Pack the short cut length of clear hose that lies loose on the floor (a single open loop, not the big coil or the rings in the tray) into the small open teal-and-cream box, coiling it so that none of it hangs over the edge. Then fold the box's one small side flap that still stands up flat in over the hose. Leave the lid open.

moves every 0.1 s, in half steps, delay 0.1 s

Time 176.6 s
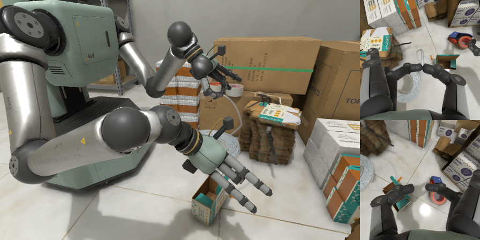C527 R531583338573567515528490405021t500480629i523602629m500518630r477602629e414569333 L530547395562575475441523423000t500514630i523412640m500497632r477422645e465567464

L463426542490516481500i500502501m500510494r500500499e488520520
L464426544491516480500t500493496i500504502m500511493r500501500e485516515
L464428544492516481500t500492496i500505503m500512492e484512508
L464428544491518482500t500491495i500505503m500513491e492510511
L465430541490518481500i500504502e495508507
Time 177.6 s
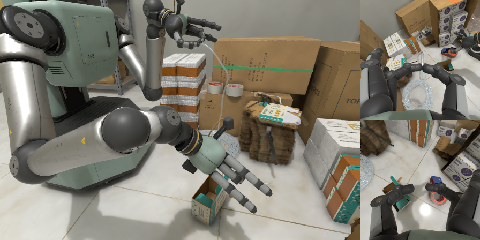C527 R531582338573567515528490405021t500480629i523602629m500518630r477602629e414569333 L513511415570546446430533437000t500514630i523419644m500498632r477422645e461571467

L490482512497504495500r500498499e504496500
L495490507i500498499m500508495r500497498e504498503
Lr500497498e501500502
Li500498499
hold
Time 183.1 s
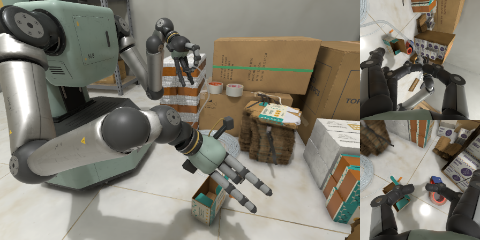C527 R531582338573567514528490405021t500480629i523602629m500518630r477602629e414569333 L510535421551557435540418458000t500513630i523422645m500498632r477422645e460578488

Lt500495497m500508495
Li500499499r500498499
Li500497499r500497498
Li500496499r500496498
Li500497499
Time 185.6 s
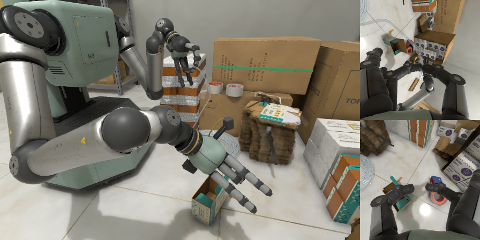C527 R531583338573567515528490405021t500480629i523602629m500518630r477602629e414569333 L510535421551557436539418458000t500514630i523418643m500498632r477418643e460578488

Rt500490510i500494505m500509509r500494505
Rt500471517i500484511m500530517r500484511
Rt500455516i500477515m500545515r500477515
Rt500457508i500477513m500541508r500477513
Rt500469500
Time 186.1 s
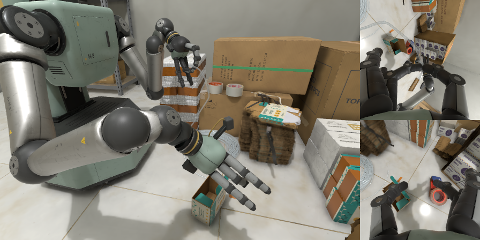C527 R531583338573567515528490405086t500449647i523586641m500553648r477586641e414569333 L510535421551557436539418458000t500514630i523418643m500498632r477418643e460578488

Rt500483497m500514498
Rm500508498
Rm500505499
hold
hold
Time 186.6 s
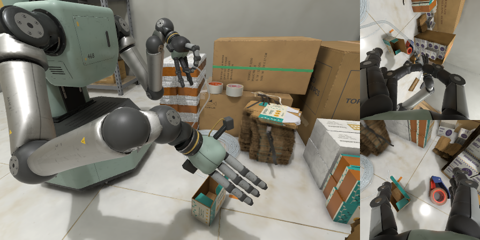C527 R531582338573567515528490405126t500426645i523574647m500573647r477574647e414569333 L510535421551557436539418458000t500514630i523418643m500498632r477418643e460578488

R520498542504498498500t500501500i500499500m500499500r500499500
R541500582506496499500t500505500i500495500m500495500r500495500 Lt500493496m500510493
R546502596507496501500t500508500i500492500m500492500r500492500 Lt500492495i500502501m500512492r500502501
R543502590506498499500t500510500i500490500m500490500r500490500 Li500503501r500503501
R540506588506498499500t500510500i500490500m500490500r500490500 L498498501i500503502
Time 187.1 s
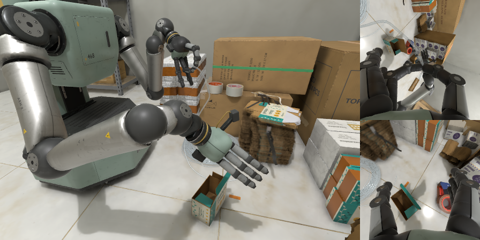C527 R538583351573566519530494405122t500429645i523569647m500569647r477569647e420570339 L510535421551557436540418458000t500513630i523418643m500498632r477418643e460578488

R537506582506498499500t500508500i500489500m500489500r500489500 Li500503501r500503501
R531508576t500507500i500489500m500489500r500489500 Li500502501
R529510571502500499500t500506500i500489500m500489500r500489500
R525512564504500498500t500506500i500489500m500489500r500489500
R521514557t500507499i500489499m500489499r500489499
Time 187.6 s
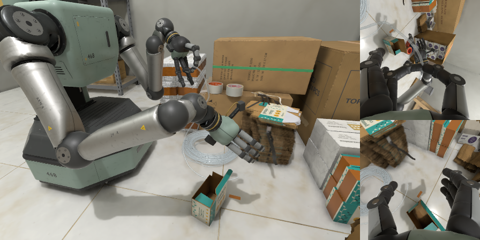C527 R549586375573565523531498405092t500442646i523551647m500551647r477551647e429573352 L510535421551557436539418458000t500513630i523422645m500498632r477422645e460578488

R515514549t500508499i500489500m500489500r500489500
R508514541500500500500t500509499i500489500m500489500r500489500
R501518531t500509499i500489500m500489500r500489500
R498522526501502502500t500510500i500488500m500488500r500488500
R496528522499506507500t500510500i500488500m500488500r500488500
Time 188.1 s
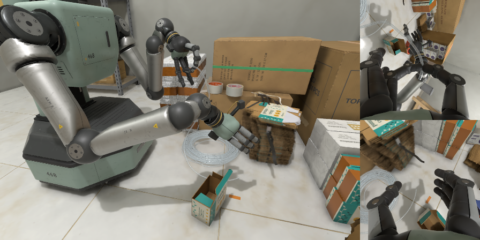C527 R551591386572565523531499405065t500452645i523535647m500535647r477535647e429575357 L510535422551557436539418458000t500513630i523422645m500498632r477422645e460578488

R495534521496508514500t500510500i500489500m500489500r500489500
R494542519494510519500t500511500i500495500m500495500r500495500
R493546517494514523500t500512500i500496500m500496500r500496500
R493550517494516523500t500512500
R492550515493516524500t500502500i500499500r500499500e526490523
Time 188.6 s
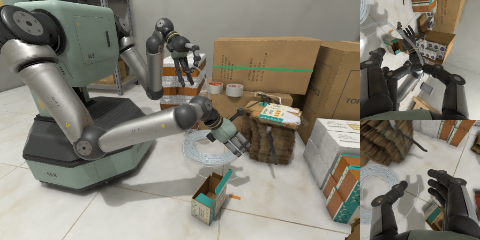C527 R550602391564575516523501403042t500465645i523525647m500525647r477525647e432575362 L510535421551557436539418458000t500513630i523422645m500498632r477422645e460578488

R493550513494514523500t500505499i500495499m500495499r500495499
R496546509496514522500t500502500i500499500m500499500r500499500
R495544507497512520500t500505500
R494542506498512517500t500504500
R495542503499512516500t500507498i500497499m500497499r500497499
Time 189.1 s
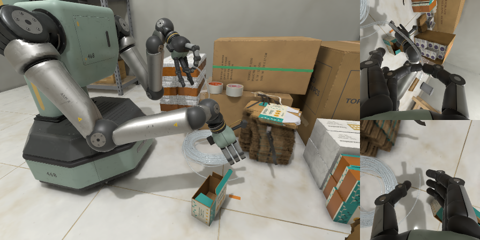C527 R548617394547588504509500400031t500473645i523522647m500522647r477522647e439573370 L510535422551557436539418458000t500513630i523422645m500498632r477422645e460578488

R495540503499510514500t500501500i500501500m500501500r500501500
R496540500499510514500t500501500i500501500r500501500
R495540498499510514500
R495538498499510514500
R494534497499508512500
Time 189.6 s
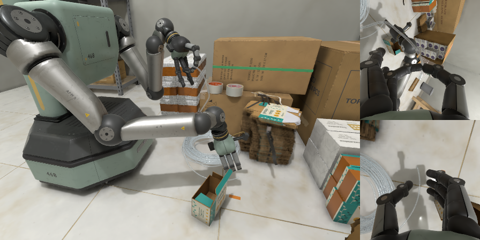C527 R547629394534594499499500400029t500476644i523522646m500522647r477522646e443570374 L510535422551557436539418458000t500513630i523422645m500498632r477422645e460578488

R495520496499506507500
R499506498
hold
hold
R503506501498498501500i500499500m500499500r500499500 L501500502504504495500
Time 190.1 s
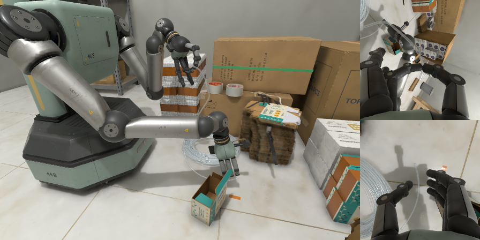C527 R546633393529596498495499400029t500476644i523522646m500522647r477522646e445569375 L510535422551557435539418458000t500513630i523422645m500498632r477422645e460578488

R505516502496496505500t500502500 L503502505509508491500e504500507
R508518502497496506500t500507498i500496499m500496499r500496499 L503504505508510489500
R507514501496498505500t500499500i500501500m500499500r500501500 L502504504508510489500
R505516502496498505500t500505499i500497500m500497500r500497500 L502504504508510489500
R505514502497498504500t500498502i500501501m500501501r500501501 L501502506508508489500
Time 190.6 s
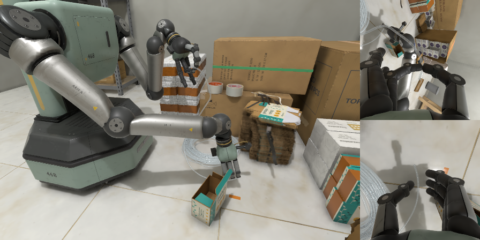C527 R548638393525597495498496400024t500478644i523521646m500520646r477521646e450565377 L511536423550557435529418450000t500513630i523422645m500498632r477422645e459579489

R505514502499498503500t500499501m500501500 L500502504509508491500e505500509
R504512500499500503500e521480505 L502502504509508491500e510496510
R502514499m500501500 L502502504507508492500
R504512498498500501500 L501500502507508492500
R502512499 L501500502507508492500
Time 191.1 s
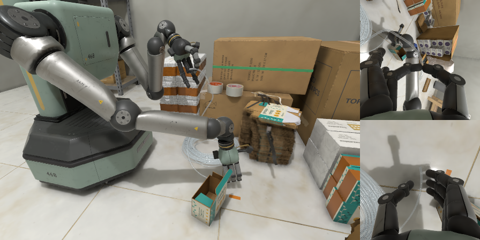C527 R549642393522597494498495400025t500478645i523521647m500521646r477521647e454561378 L512537424550558436518420442000t500513630i523422645m500498632r477422645e460579490

R503508501 L501500502505506493500
R502510499501500502500 L501502502505506493500
R502510499 L501500502505506493500
R502508499 L499500503505506493500e504498507
R500506500 L499500503505506493500
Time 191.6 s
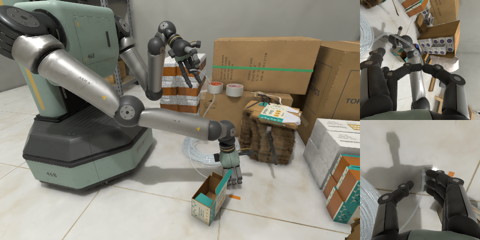C527 R550646393521598494499495400026t500478645i523521647m500521647r477521647e456558380 L512538424550558436508422437000t500513630i523422645m500498632r477422645e459579490

R500502500 Le506498506
hold
hold
hold
R499498498t500503500i500496500m500496500r500496500
R499498494t500505500i500494500m500495500r500494500
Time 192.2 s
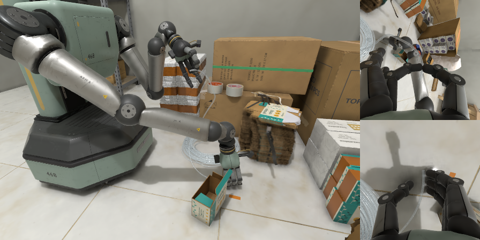C527 R550646393521598494499495400026t500478645i523521647m500521647r477521647e457558380 L512538424550557436505423436000t500513630i523422645m500498632r477422645e460579491

R499498494m500495500
R499500494t500503499i500498499m500498499r500498499
Rt500509497i500495498m500495498r500495498
Rt500515494i500492497m500492497r500492497
hold
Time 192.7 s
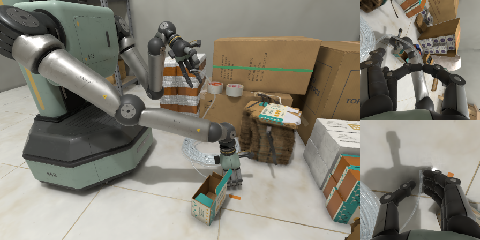C527 R550647392521598494499495400012t500485643i523514646m500515645r477514646e457558380 L512538424551557436505423436000t500513630i523422645m500498632r477422645e460579491

Rm500495499
Rt500491504i500505502m500504502r500506502
Rt500491504i500504502m500503502r500504502
Rt500492503i500500502m500499501r500500502
Rt500496502m500497501
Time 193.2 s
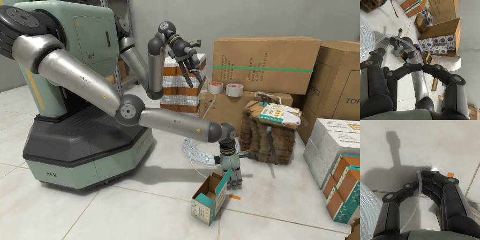C527 R550647392521598494499495400010t500486644i523513646m500514646r477513646e457558380 L512538424550557436505423436000t500513630i523422645m500498632r477422645e460579491

Ri500496501m500496501
Ri500495500m500496500r500496500
Ri500495500m500494500r500495500
Ri500494500m500494500
Ri500495500m500495500r500495500
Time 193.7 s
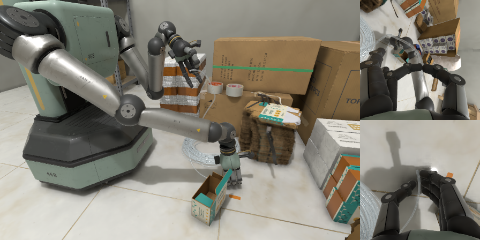C527 R550647392521598494499494400007t500483645i523507647m500508647r477509647e457558380 L512538424551557436505423436000t500513630i523422645m500498632r477422645e460579491

Ri500494500m500494500r500495500
Rm500495500r500495500
R498500501r500494500
Rt500503499m500498499r500499499
Rt500507498i500497499m500496498r500498499
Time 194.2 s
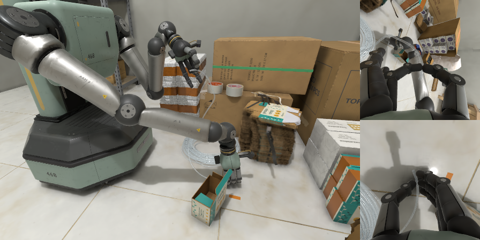C527 R550646392521598494499494400002t500483646i523500647m500502648r477503647e457558380 L512538424550557436505423436000t500513630i523422645m500498632r477422645e460579491

Rt500510496i500496498m500495497r500497498
hold
hold
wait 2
R500490500e504488503 L500490500e499492498
R500478500e504474503 L500478500e499480498
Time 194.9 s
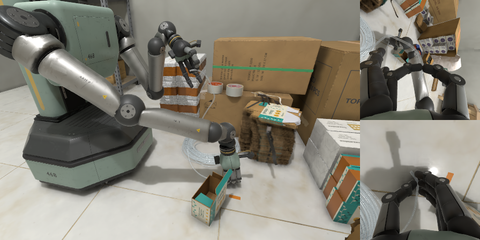C527 R550646392521598494499494400001t500485645i523498646m500503647r477502646e457557380 L512538424550557436505423436000t500513630i523422645m500498632r477422645e460578491

R500462500t500507497m500495498e503462501 L498464501e497466499
R497452499t500505499i500500499m500496499r500501500e500460500 L497454499e502458499
R499442498t500504499i500501500e496460497 L497444499e510452497
R500448500e500458500 L500448500e505454497
R500454500e503456501 L500454500e501458497
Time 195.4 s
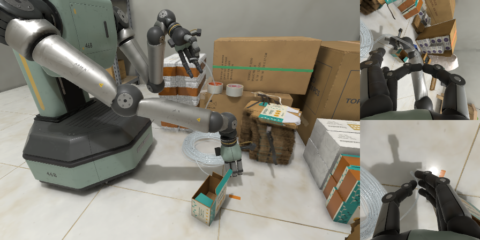C527 R550634392521598494499495400001t500484645i523498645m500503648r477502646e456547379 L512525424551557436505424436000t500513630i523422645m500498632r477422645e462566491

R498458501e503458501 L499458498e499460498
R499456498e501456502 L497456499e499460498
R497456499e502456504 L498456501e497460499
R498456501e502454504 L498458501e497460499
R500456500e504454503 L498458501e497460499
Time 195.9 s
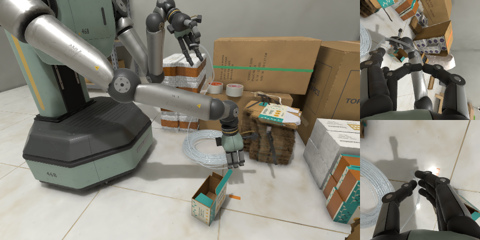C527 R550622392521598494499495400001t500484645i523499646m500503648r477502646e456535379 L512514424550557436505423436000t500513630i523422645m500498632r477422645e462555491

R500456500e504456503 L500458500e497460499
R498462501e505454504 L499462498e495462498
R498472501e506452508 L497472499e486468499
R499484498e506470506 L498486501e487484498
hold
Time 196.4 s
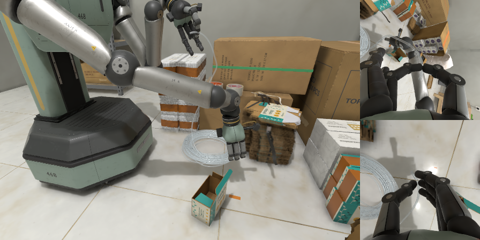C527 R550614392521598494499494400001t500484645i523499646m500503648r477502646e457524380 L512506424550557436505423436000t500513630i523422645m500498632r477422645e460546491

hold
hold
R498496501
hold
hold
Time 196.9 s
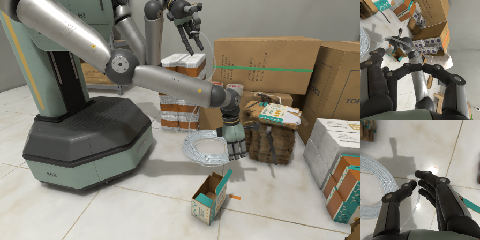C527 R550614392521598494499495400001t500484645i523499646m500503648r477502646e457525380 L513506424550557436505423436000t500513630i523422645m500498632r477422645e460546491

hold
hold
hold
hold
hold
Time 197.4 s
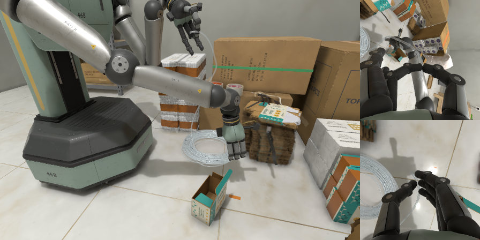C527 R550614392521598494499495400001t500484645i523499646m500503648r477502646e457525380 L513506424550557436505423436000t500513630i523422645m500498632r477422645e460546491

hold
hold
hold
hold
hold
